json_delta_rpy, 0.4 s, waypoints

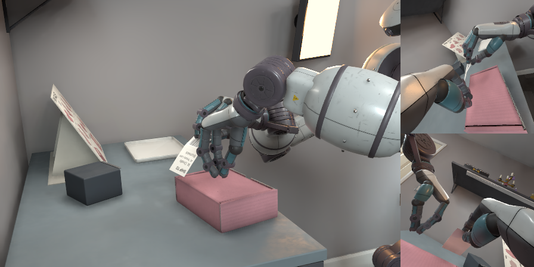R 821 94 1030, 82 28 -50, 48 12 87, 0, tips 21 50 153, 30 65 155, 6 67 154. L 815 228 986, 9 -12 -99, -59 79 -15, 0, tips 21 -51 153, 30 -66 155, 6 -63 154. Base. Camera 1026 1145 1283, -18 -96 -22, -98 19 -5

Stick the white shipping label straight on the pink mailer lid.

{"right": {"position": {"x": -42.7, "y": 43.8, "z": -25.5}, "rotation": {"roll": 1.4, "pitch": -1.5, "yaw": -2.9}, "thumb": {"thumb_x": 1.8, "thumb_y": 8.2, "thumb_z": -2.4}, "index": {"index_x": -0.4, "index_y": -8.7, "index_z": -3.3}, "middle": {"middle_x": 0.2, "middle_y": -3.7, "middle_z": -1.8}}, "left": {"position": {"x": -0.3, "y": -1.6, "z": -1.4}, "thumb": {"thumb_x": 0.9, "thumb_y": -3.8, "thumb_z": -1.0}, "index": {"index_x": -0.6, "index_y": 2.1, "index_z": -0.8}, "middle": {"middle_x": 0.0, "middle_y": 0.3, "middle_z": -0.1}}, "base": {"forward": -0.1, "left": 0.1, "turn_left": 0.0}}
